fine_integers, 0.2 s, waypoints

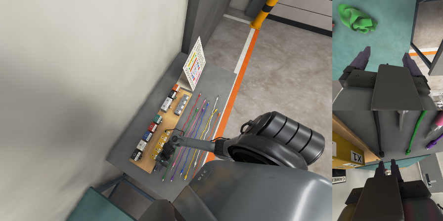R 172 69 50, -18 71 -68, -97 -25 0, 21. L 166 627 222, 0 0 -100, 0 -100 0, 94. Base. Head -45 68. Camera 200 -40 975, 26 -26 -93, -71 -71 0
17236,6867,5019,-19762,15387,8647,2067,16631,62655,22246,-31415,-1,-1,9400,0,0,0,-7861,11945

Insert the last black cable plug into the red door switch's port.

18051,8473,3618,-18604,16405,8145,2067,16638,62670,22257,-31416,0,0,9400,-9,1,-1,-7858,11945
